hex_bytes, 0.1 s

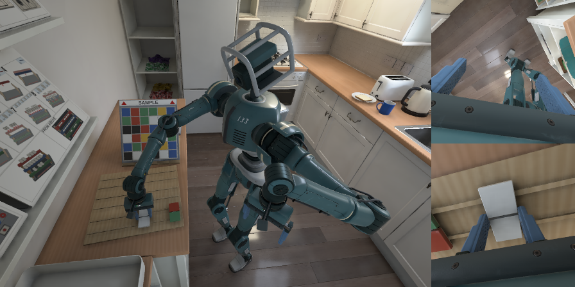R -286 845 536, 2 100 0, -97 2 -23, 46. L 165 580 340, 0 100 0, -76 0 64, 110. Base. Camera 876, 2 62 78, 100 -4 0

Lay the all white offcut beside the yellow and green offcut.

7FF7FE7B6800800800A74800800800800800800000800800800
